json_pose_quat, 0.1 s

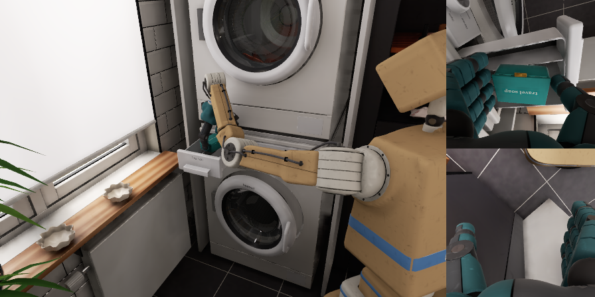R 373 -258 493, 0 0 -100, 0 100 0, 156, tips 0 -96 181, 43 93 184, 14 93 184, -14 93 184, -43 93 184. L 735 350 861, 19 -1 -98, -52 85 -11, 103, tips 0 66 180, 43 -62 183, 14 -62 183, -14 -62 183, -43 -62 183. Camera -418 663 1424, 85 -25 -46, -31 -95 -5
{"right": {"position": [0.373, -0.258, 0.493], "rotation": [0.001, 0.000, -1.000, 0.001], "gripper": 0.156, "thumb": [0.000, -0.096, 0.181], "index": [0.043, 0.093, 0.184], "middle": [0.014, 0.093, 0.184], "ring": [-0.014, 0.093, 0.184], "little": [-0.043, 0.093, 0.184]}, "left": {"position": [0.735, 0.350, 0.861], "rotation": [0.089, -0.277, 0.956, -0.031], "gripper": 0.103, "thumb": [0.000, 0.066, 0.180], "index": [0.043, -0.062, 0.183], "middle": [0.014, -0.062, 0.183], "ring": [-0.014, -0.062, 0.183], "little": [-0.043, -0.062, 0.183]}}

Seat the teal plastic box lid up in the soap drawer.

{"right": {"position": [0.372, -0.258, 0.493]}, "left": {"position": [0.735, 0.351, 0.859], "rotation": [0.084, -0.278, 0.956, -0.038], "gripper": 0.081, "thumb": [0.000, 0.060, 0.180], "index": [0.043, -0.058, 0.183], "middle": [0.014, -0.058, 0.183], "ring": [-0.014, -0.058, 0.183], "little": [-0.043, -0.058, 0.183]}}
